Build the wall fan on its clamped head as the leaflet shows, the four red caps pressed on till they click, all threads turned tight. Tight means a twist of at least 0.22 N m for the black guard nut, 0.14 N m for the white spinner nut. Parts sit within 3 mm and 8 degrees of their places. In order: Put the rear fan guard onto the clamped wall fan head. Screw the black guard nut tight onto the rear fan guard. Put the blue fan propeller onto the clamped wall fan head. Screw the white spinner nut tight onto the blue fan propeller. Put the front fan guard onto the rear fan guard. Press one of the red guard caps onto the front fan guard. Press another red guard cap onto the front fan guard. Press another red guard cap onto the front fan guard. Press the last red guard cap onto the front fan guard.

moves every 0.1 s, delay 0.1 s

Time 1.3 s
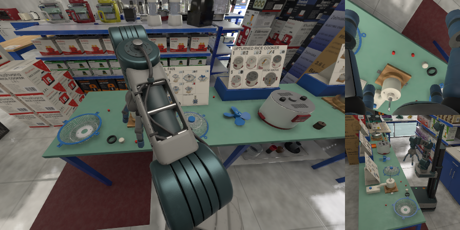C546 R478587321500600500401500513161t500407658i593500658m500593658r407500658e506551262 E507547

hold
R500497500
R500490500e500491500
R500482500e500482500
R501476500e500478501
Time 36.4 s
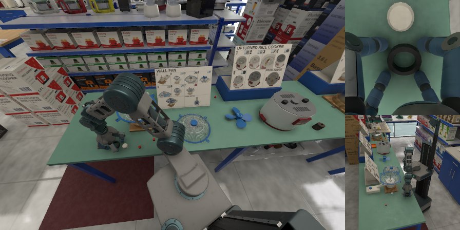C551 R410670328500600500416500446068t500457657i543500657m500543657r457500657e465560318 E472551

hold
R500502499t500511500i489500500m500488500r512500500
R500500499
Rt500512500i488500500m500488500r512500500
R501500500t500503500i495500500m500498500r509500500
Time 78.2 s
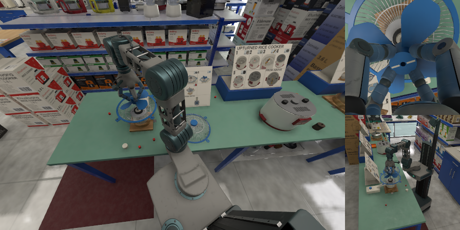C551 R446612373500600500449500586035t500474657i528500657m500528657r474500657e496551323 E472551

R501504500500501500500
R500506500
R500508500t500514494m501478490
R500507500m501478490
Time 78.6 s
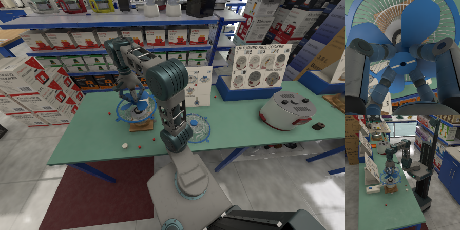C551 R446615373500600500450500587035t500474657i528500657m500528657r474500657e497551323 E472551

R500505500m501478490
Rm501478490
Rm501478490
Rm501478490
Rm501478490
Rm501478490
R501501500m502478490
R501502500m502478490
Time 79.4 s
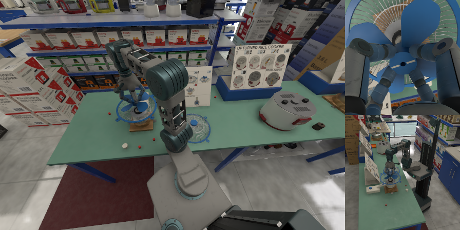C551 R446617373500600500450500587035t500474657i528500657m500528657r474500657e497551323 E472551

R500505500m502478490
R500510500m502478490
R500515500m502478490
R500518500m502478490
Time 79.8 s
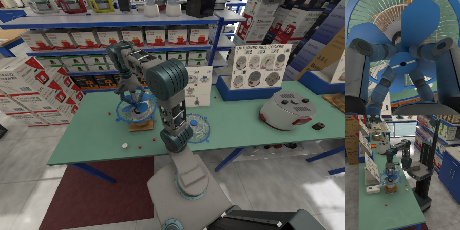C551 R446620373500600500450500587035t500474657i528500657m500528657r474500657e497551323 E472551

R501517500m502478490
R501514500m502478490
R500510500m502478490
R500506500m502478490
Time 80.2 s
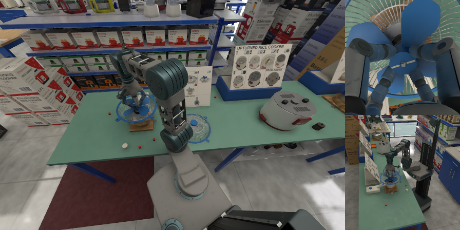C551 R446627374500600500450500587035t500474657i528500657m500528657r474500657e496551324 E472551

Rm502478490
Rm502478490
Rm502478490
Rm502478490
Rt500511496i482500492m501483493r516500493
Rt500504499i494500498m501494498r505500498
Rt500499500i501500500m500501500r499500500
Rt500497500i503500500m500503500r497500500
Rt500495500i505500500m500505500r495500500
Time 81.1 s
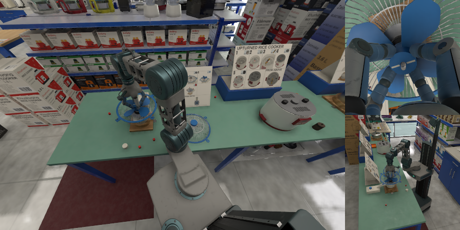C551 R446628374500600500450500587039t500472657i530500657m500530657r472500657e496551324 E472551

Rt500491500i508500500m500508500r492500500
Rt500493500i506500500m500506500
Ri503500500m500503500
hold
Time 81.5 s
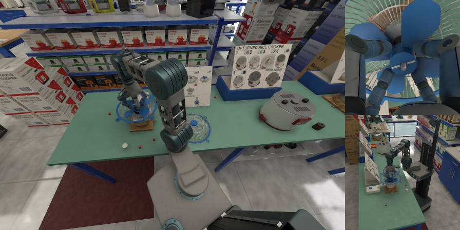C551 R446628373500600500450500587054t500463657i536500657m500536657r464500657e496551324 E472551

hold
R500495500t500495500i506500500m500506500r494500500
R500488499501499501500
R500481494503496503500t500496500
R498477488505493506500
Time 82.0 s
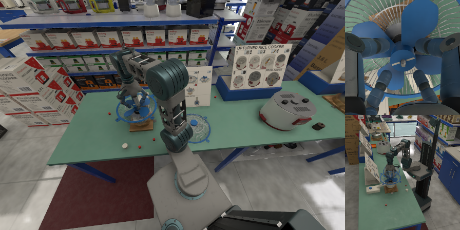C551 R446625373499600501449499586064t500459657i541500657m500541657r459500657e497551323 E472551

R496476478509487510500
R494479468513481513500
R492487456516474515500
R490496450517468516500
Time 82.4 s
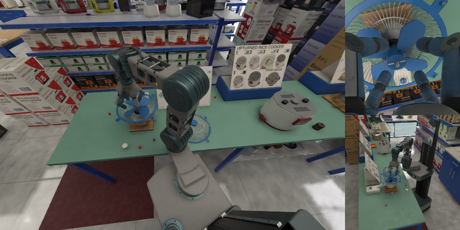C551 R442615360478596517430472566066t500458657i542500657m500542657r458500657e515551307 E472551

R489505447515464512500
R487512447513461506500
R484521449511459499500
R483528452509458493500
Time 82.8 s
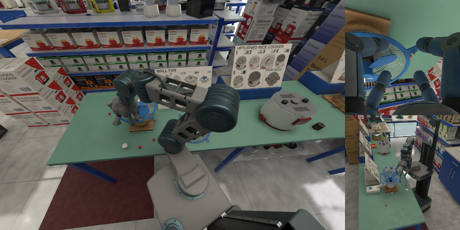C551 R437618340458589518413455519066t500458657i542500657m500542657r458500657e530557301 E472551

R482534459507458487500
R482539468506460483500
R483544481504464479500
R486547492502469477500
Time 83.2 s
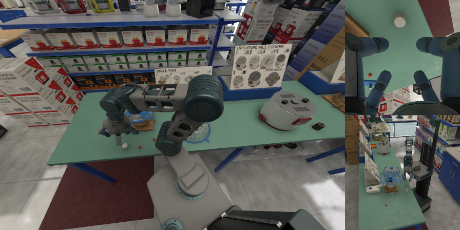C551 R430634324471595505412475460066t500458657i542500657m500542657r458500657e521554306 E472551

R491545501500476480500
R495540505499483484500
R499529506500491490500
R500519504500496495500
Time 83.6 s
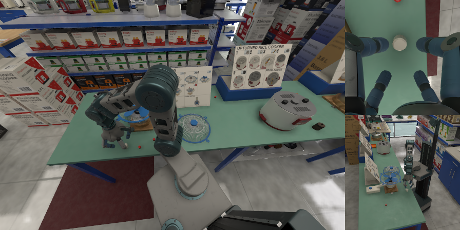C551 R427654324499600500426499433066t500458657i542500657m500542657r458500657e488550311 E472551

R500509502
hold
hold
hold
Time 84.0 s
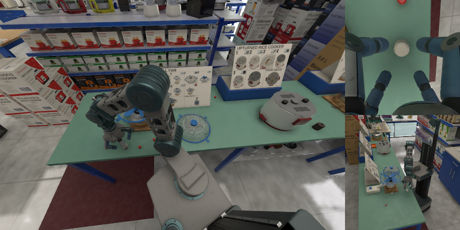C551 R427656325500600500427500432066t500458657i542500657m500542657r458500657e485551312 E472551

R501505501t500505500i495500500m500495500r504500500
R501510501
R500516501t500505500i495500500r504500500
R500520501t500505500i495500500m500496500r504500500
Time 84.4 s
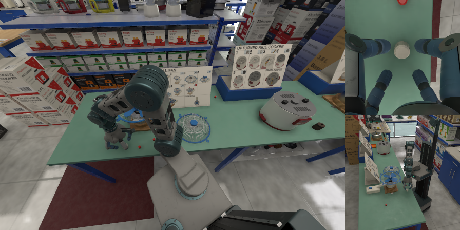C551 R427659325500600500427500432057t500462657i538500657m500538657r461500657e484551312 E472551

R501521501t500505500i495500500m500496500r504500500
R500518500t500505500i495500500m500496500r504500500
R500512500t500505500i495500500m500496500r504500500
R500507500t500505500i495500500m500496500r504500500
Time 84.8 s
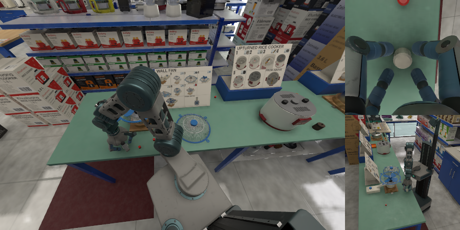C551 R427667325500600500427500432047t500469657i533500657m500534657r466500657e479552314 E472551

R501503500t500505500i495500500m500496500r504500500
Rt500505500i495500500m500496500r504500500
R500500500t500505500i495500500m500496500r504500500
Rt500505500i495500500m500496500r504500500
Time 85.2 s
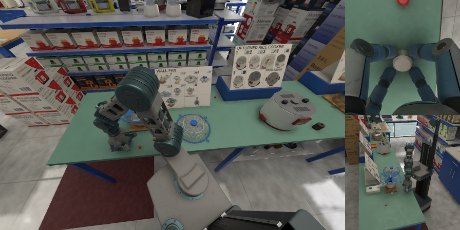C551 R427668325500600500427500432036t500475657i527500657m500529657r470500657e477553314 E472551

Rt500505500i495500500m500496500r504500500
Rt500505500i495500500m500496500r504500500
Rt500499500i499500500m500501500r504500501
Rr504500501
Rt500505498i493500497m500493498r504500498
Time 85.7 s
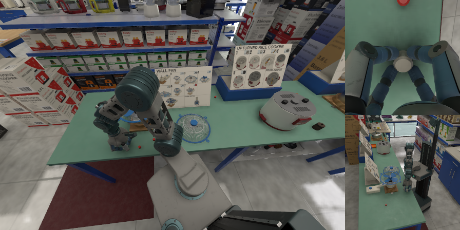C551 R427668325500600500427500432031t500478658i523500658m500528658r475500658e477553314 E472551

Rt500512496i485500493m500484494r512500494
Rt500513495i482500492m500482493r515500492
Ri483500492
R500499500
hold
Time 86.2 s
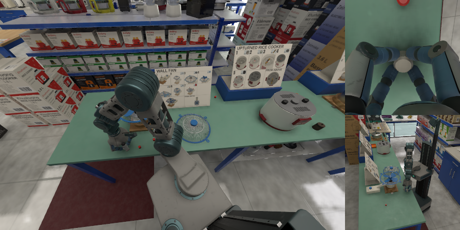C551 R427668325500600500427500432027t500481657i521500657m500526657r476500657e477553314 E472551

R500500500m500483492
R500501500
hold
hold
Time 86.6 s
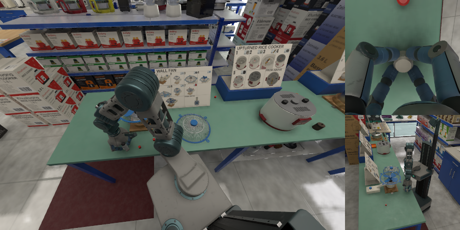C551 R427668325500600500427500432026t500481657i521500657m500526657r476500657e477553314 E472551

R500497500
R500491500500499500500
R500481498500497500500
R500470497500494500500
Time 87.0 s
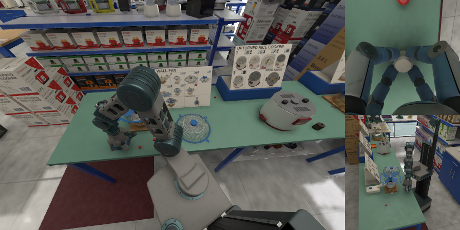C551 R427666325500600500428500431026t500481657i521500657m500526657r476500657e479552314 E472551

R500458496500489500500t500512494i482500492m499482492r515500493
R501448497500484500500t500513493i480500490m499480490r517500491
R503443503500479499500t500515492i478500488m499477489r519500490
R506442510500475499500i477500488m499476488r520500490
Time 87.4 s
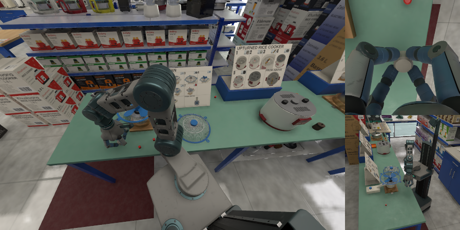C551 R427647324499600500442500419026t500481657i521500657m500526657r477500657e490550312 E472551

R509445522499472499500m499476488
R513449532499471499500m499476488
R516457543500470500500
R517464549500470500500
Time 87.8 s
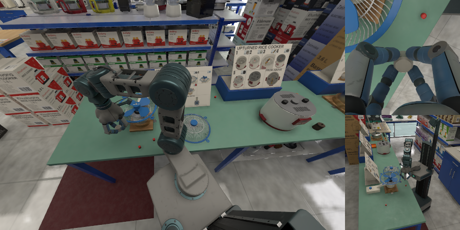C551 R432624334500600500479500402026t500481657i521500657m500526657r477500657e500550313 E472551

R518471555500470499500
R519478558500471499500
R519488557500474500500
R518496553500477500500
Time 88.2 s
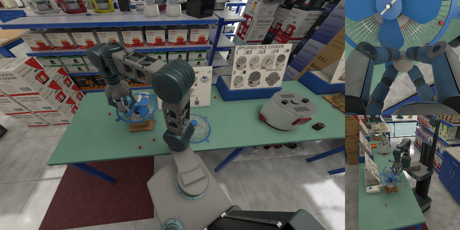C551 R440612357500600499522500402026t500481657i521500657m500526657r477500657e502550319 E472551

R513504542501482500500i478501488m499476488r520501490
R509510530501487500500i478501488m499476488r520501490
R505511517501492500500i478501488m499476488r520501490
R502510508i478501488m498476488r519501490
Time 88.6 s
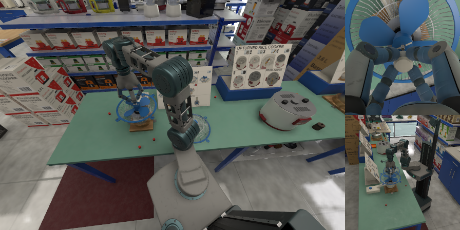C551 R445615373500600500544500410026t500481657i521500657m500526657r477500657e501551327 E472551

R501506502500499500500i478501488m498476488r519501490
Ri478501488m498476488r519501491
Ri478501488m498476488r519501491
Ri478501488m498476488r519501491
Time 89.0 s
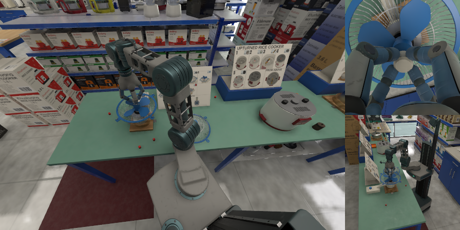C551 R445617374500600500546500411026t500481657i521500657m500526657r477500657e501552328 E472551

Ri478501488m498476487r519501490
R499501500501499500500i478501488m498476487r519501490
R499502500500497500500i478501488m498476487r519501490
R500503499i478501488m498476488r519501490
R501504500i478501488m498476488r519501491
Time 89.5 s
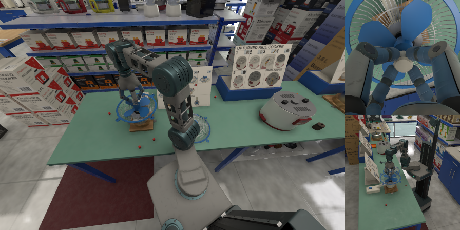C551 R445617374500600500548500412026t500481657i521500657m500525657r477500657e501552329 E472551

R500507500i478501488m498476488r519501491
R500509500i478501488m498476488r519502491
R500507500i478502488m498476488r519502491
R500505500i478502488m498476488r519502491
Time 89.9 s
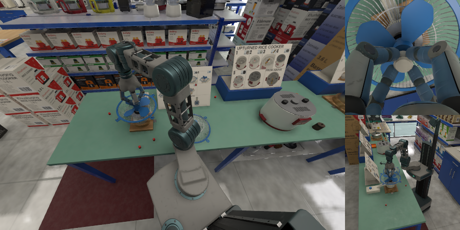C551 R445620374500600500549500413026t500481657i521500657m500525657r476500657e501552329 E472551

Ri478502488m498476488r519502491
R500502500i478502488m497476488r519502491
Ri478502488m497476488r519502491
Ri478502488m497476488r519502491
R500502500500502500500i478502488m497476487r519502491
R500502500500513500500i478502488m497476487r519502491
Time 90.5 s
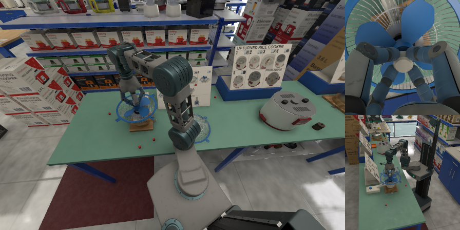C551 R445621374500600500549500413026t500481657i521500657m500526657r477500657e501552329 E472551

R501502500500527500500t499515492i478502488m497476487r519502491
R501502500500541500500t499515492i478502488m497476487r519502491
R501502500500552500500i478502488m497476488r519502491
R501502499500558499500i478502488m497476488r519502491
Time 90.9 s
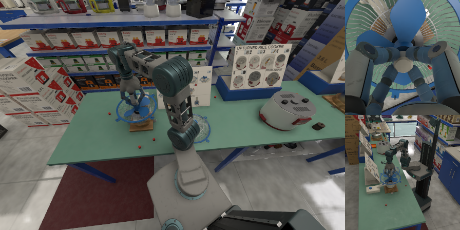C551 R445621375499600500515500401026t500481657i521500657m500526657r477500657e501552328 E472551

R501501499500559499500i478502488m497476488r519502491
R501501499500559500500i478502488m497476488r519502491
R501501499500559500500i478502488m497475487r519502491
R500501499499558500500i478502488m497475487r519502491
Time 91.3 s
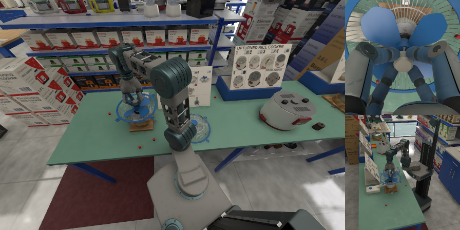C551 R446621374499600501436500424026t500481657i521500657m500526657r477500657e499551325 E472551

R500500499499558500500i478502488m497475487r519502491
R500500499500558500500i478502488m497476487r519502491
R500501499500558499500i478502488m497475487r519502491
R499501499500558500500i478502488m497475487r519502491
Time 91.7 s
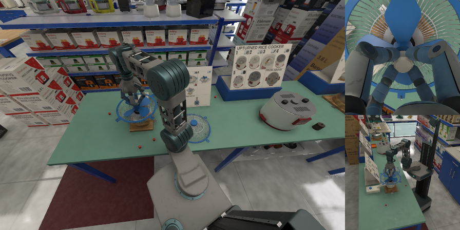C551 R446621373500600501400500509026t500481657i521500657m500526657r477500657e496550321 E472551

R499500499500558500500t499515493i478502488m497475487r519502491
R499500500500558500500t499515493i478502489m497475488r519502491
R499501500499558500500t499515493i478502488m497475487r519502491
R499501500500558500500t499515492i478502488m497475487r519502491
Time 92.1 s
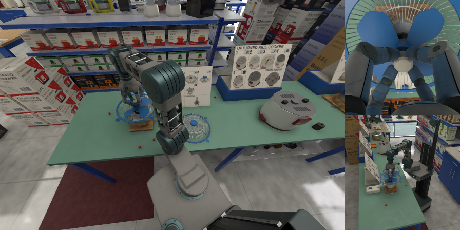C551 R446621373500600500434500575026t500481657i521500657m500526657r477500657e494550319 E472551

R499501500500558500500t499515492i478502488m497475487r519502491
R499501501500558500500t499515492i478502488m497475487r519502491
R499501501500557500500t499515493i478502488m496475487r519502491
R500501501500558500500i478502488m496475487r519502491
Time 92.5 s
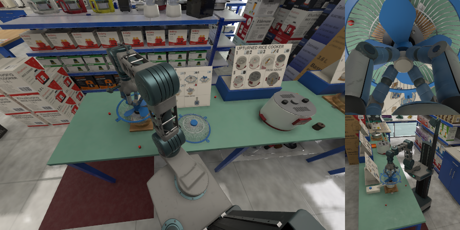C551 R445621373500600500513500599026t500481657i521500657m500526657r477500657e490550317 E472551

R500501501500558500500t499515492i478502488m496475487r519502491
R500501501500558500500t499515492i478502488m496475487r519502491
R500501501501558500500t499515492i478502488m496475487r519502491
R501501501501558500500i478502488m496475487r519502491
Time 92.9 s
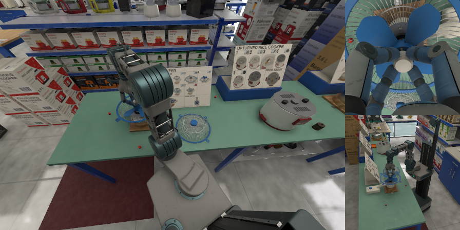C551 R445621373500600499583500555026t500481657i521500657m500526657r477500657e486551315 E472551

R501501501500556500500t499515493i478502489m496475487r519502491
R501501501500547500500t499515493i478502489m496475487r519502491
R501501501500535500500t499515493i478502489m496475487r519503491
R501501500500519500500t499515493i478502489m496475487r519503491
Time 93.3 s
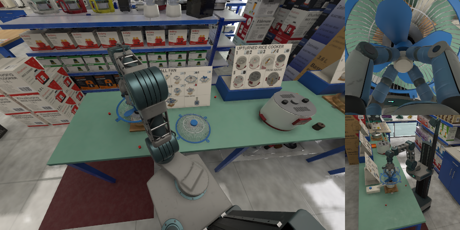C551 R445621374500600500598500479026t500481657i521500657m500525657r477500657e483551313 E472551

Rt499515492i478502488m496475487r519503491
R500501500500501499500t499515492i479503488m496475487r519503491
Rt499515493i479503489m496475487r519503491
Rt499515493i479503489m496475487r519503491
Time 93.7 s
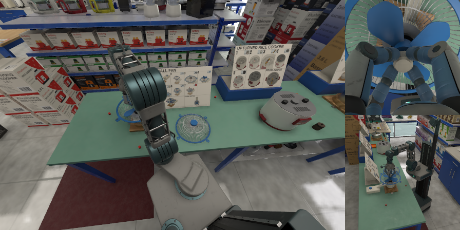C551 R445621374500600500593500462026t500481657i521500657m500526657r476500657e482551313 E472551

Rt499511495i484502492m497481491r514502494
R500500500t500504498i494501497m499493497r505501498
R500499500t500499500i501500500m500501500r499500500
Rt500497500i503500500m500503500r497500500
R500498500500497500500t500495500i505500500m500505500r495500500
R501498499500487500500t500489500i510500500m500509500r491500500
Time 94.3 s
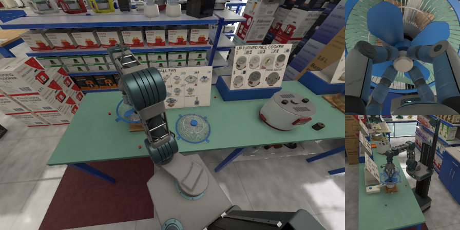C551 R445621374500600500593500463032t500478657i524500658m500528657r474500657e482551313 E472551

R501499499500474500500t500491500i507500500m500505500r494500500
R502501499500459500500m500499500r498500500
R502501499500449500500m500497500
R501500500500445500500
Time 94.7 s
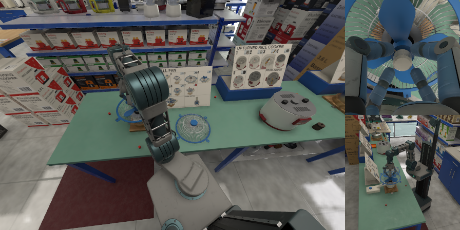C551 R445621374500600500598500518045t500468657i531500658m500532657r468500657e484551313 E472551

R500500500499444500500
R500500500499443500500
R501500500500443501500
R501500500500444501500
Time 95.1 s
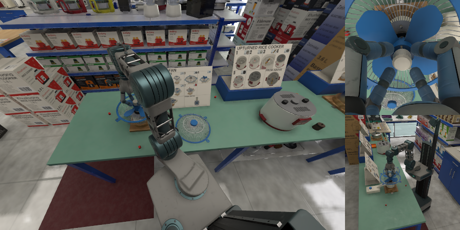C551 R445621374500600500561500579044t500468657i531500658m500531657r468500657e487550315 E472551

R500500500500444500500
R499500500500444500500
R500500500499444500500
R501500500499444500500
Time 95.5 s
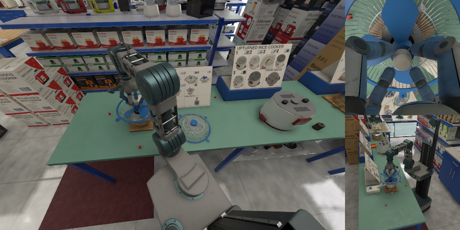C551 R445621374500600500483500598044t500468657i531500658m500531657r468500657e490550317 E472551

R500500500500444500500
R500500500500444500500
R500499500500444500500
R500500501500444500500
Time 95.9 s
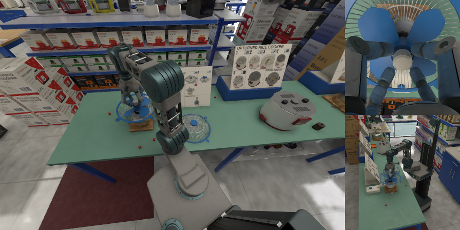C551 R445621374500600500410500544044t500468657i531500658m500531657r468500657e494550321 E472551

R500500500500444500500
R500500500500443500500
R501500500500443500500
R500500500500444500500
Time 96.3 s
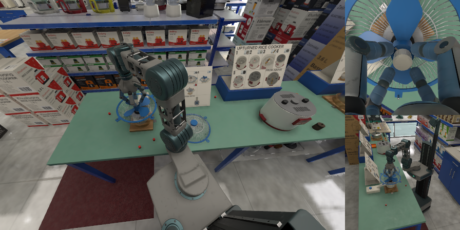C551 R445621374500600500404500473044t500468657i531500658m500531657r468500657e496551323 E472551

R500500500500446500500
R500500500500454500500
R500500500500466500500
R500500500500481500500
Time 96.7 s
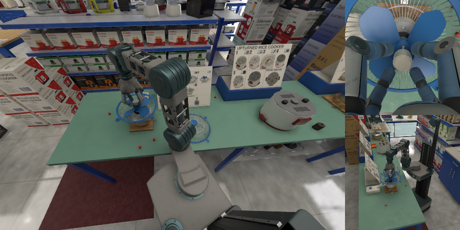C551 R445621374500600500451500413044t500468657i531500658m500531657r468500657e499551325 E472551

hold
hold
hold
Rt500511500i488500500m500488500r511500500
hold
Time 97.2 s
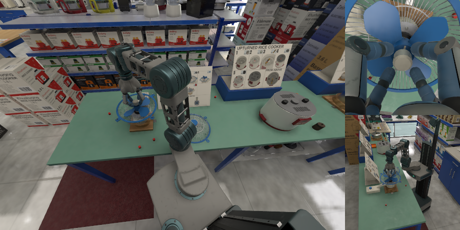C551 R445621374500600500456500410044t500468657i531500658m500531657r468500657e499551326 E472551

R500501500t500512500i489500500m500489500r512500500
Rt500501499i496500498m500496498r503500498
Rt500504496i491500494m500491494r508500495
Rt500508494i485500491m500485491r514500492
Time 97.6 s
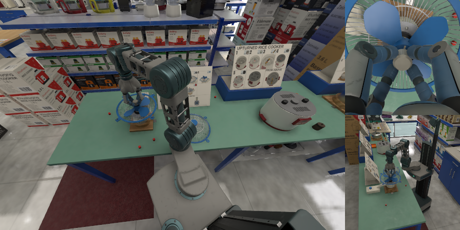C551 R445621374500600500456500410028t500477658i523500659m500524659r476500658e499551326 E472551

R500500500500507500500i484500492m500484492r515500493
R500499500500519500500i485500493m500485493
R500500500500533500500r514500493
R500500500500545500500
